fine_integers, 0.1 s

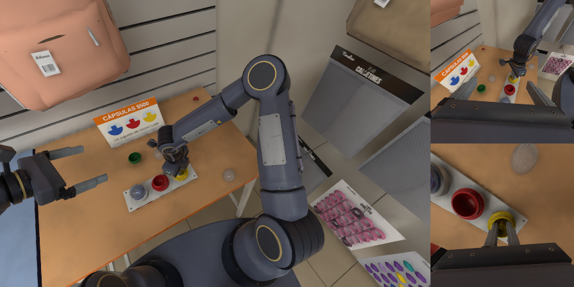R 416 -13 42, 7 0 -100, 76 -64 6, 18. L 382 198 282, 43 -75 -50, -89 -46 -6, 110. Base. Camera 40 -24 717, 54 -20 -82, -34 -94 0
41583,-1276,4167,28172,13129,967,1818,38184,19834,28214,20096,-12724,12080,11000,0,0,0

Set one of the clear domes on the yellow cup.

41588,-1280,4170,28173,13129,969,1819,38175,19856,28214,20097,-12733,12089,11000,0,-1,0
